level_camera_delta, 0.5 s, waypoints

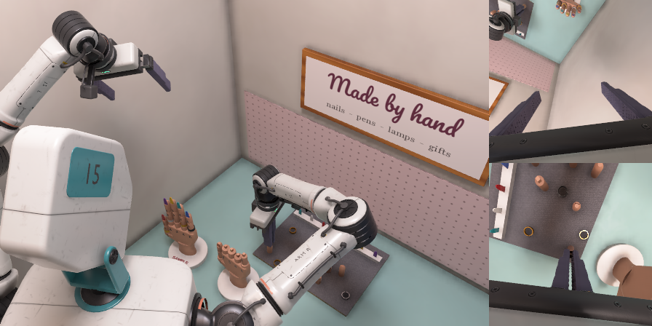R 12 1062 802, 0 100 0, -50 0 -87, 6. L -280 551 862, 15 82 55, -99 15 4, 128. Base. Camera 1930, -4 68 73, 100 6 0

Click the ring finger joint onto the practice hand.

R492444490500434500494 L500500500 B500500500
